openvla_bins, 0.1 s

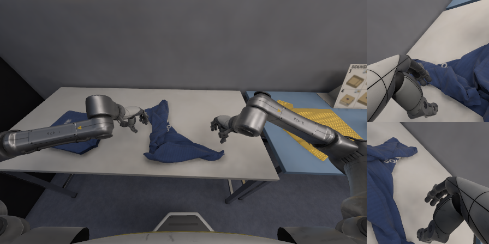R 168 62 621, 0 66 75, -26 -72 64, 62, tips 12 12 134, 25 89 135, 7 90 135, -11 90 131. L -217 21 643, 0 66 75, -47 66 -59, 49, tips 13 -19 134, 25 -83 135, 7 -83 135, -11 -84 131. Base. Head 0 48. Camera 643, 0 -67 -75

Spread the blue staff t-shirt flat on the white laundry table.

134 134 131 128 128 128 152 128 128 128 128 128 128 128 128 128 128 128 128 138 134 128 128 132 132 119 128 128 128 128 128 128 128 128 128 128 128 128 128 128 128 128 128
